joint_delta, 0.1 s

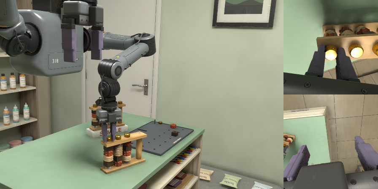R joints -30 146 27 78 -82 48 110, 511 -428 515, 0 0 -100, 0 -100 0, 94. L joints 90 0 -109 101 -71 -4 151, 350 -51 152, 0 0 -100, 63 77 1, 25. Torso joints 660. Base. Camera 926 -977 563, -41 89 -20, 90 43 4

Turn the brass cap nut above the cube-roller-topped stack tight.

R500501500499499501499500 L512496487503515508411475 B500500500
